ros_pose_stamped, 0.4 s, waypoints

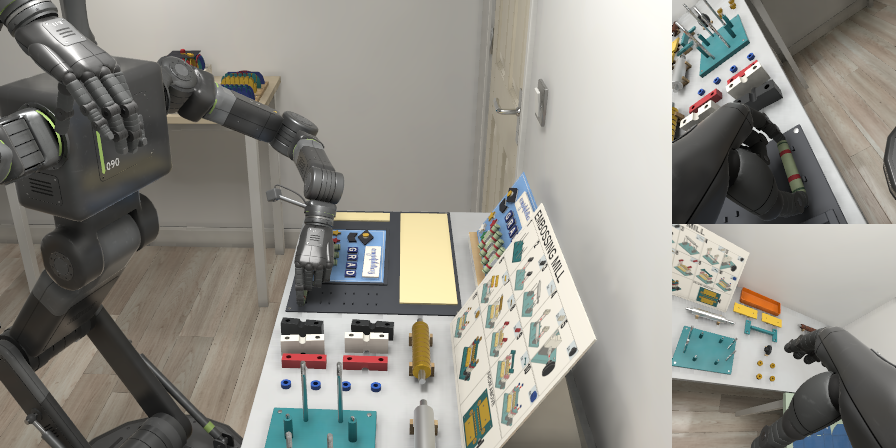R 426 -408 526, -1 0 -100, 100 0 -1, 96, tips 15 -12 123, 21 106 124, 4 106 125, -13 107 122, -28 104 102. L 396 108 13, -12 -5 -99, -38 93 0, 40, tips 15 -9 124, 15 -84 125, 6 -44 66, -9 -40 59, -21 -40 53. Base. Camera 1080 -1048 818, -42 80 -44, 89 45 -2
right_pose: {position: {x: 0.4257, y: -0.4081, z: 0.5260}, orientation: {x: -0.706, y: -0.708, z: 0.002, w: 0.002}}
right_gripper: {position: 0.0960}
right_thumb: {thumb_x: 0.0150, thumb_y: -0.0120, thumb_z: 0.1231}
right_index: {index_x: 0.0211, index_y: 0.1056, index_z: 0.1242}
right_middle: {middle_x: 0.0040, middle_y: 0.1063, middle_z: 0.1253}
right_ring: {ring_x: -0.0125, ring_y: 0.1067, ring_z: 0.1216}
right_little: {little_x: -0.0281, little_y: 0.1044, little_z: 0.1022}
left_pose: {position: {x: 0.3963, y: 0.1076, z: 0.0130}, orientation: {x: 0.192, y: -0.979, z: 0.011, w: 0.061}}
left_gripper: {position: 0.0397}
left_thumb: {thumb_x: 0.0148, thumb_y: -0.0091, thumb_z: 0.1244}
left_index: {index_x: 0.0150, index_y: -0.0836, index_z: 0.1252}
left_middle: {middle_x: 0.0063, middle_y: -0.0440, middle_z: 0.0661}
left_ring: {ring_x: -0.0095, ring_y: -0.0404, ring_z: 0.0591}
left_little: {little_x: -0.0212, little_y: -0.0402, little_z: 0.0534}
base: {forward: 0.0000, left: 0.0000, turn_left: 0.000}

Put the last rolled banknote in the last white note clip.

right_pose: {position: {x: 0.4256, y: -0.4080, z: 0.5261}, orientation: {x: -0.707, y: -0.707, z: 0.000, w: 0.000}}
left_pose: {position: {x: 0.3963, y: 0.1076, z: 0.0190}, orientation: {x: 0.194, y: -0.979, z: 0.012, w: 0.059}}
left_gripper: {position: 0.0253}
left_thumb: {thumb_x: 0.0170, thumb_y: -0.0397, thumb_z: 0.1193}
left_index: {index_x: 0.0179, index_y: -0.0531, index_z: 0.1193}
left_middle: {middle_x: 0.0063, middle_y: -0.0440, middle_z: 0.0635}
left_ring: {ring_x: -0.0105, ring_y: -0.0414, ring_z: 0.0566}
left_little: {little_x: -0.0214, little_y: -0.0415, little_z: 0.0514}
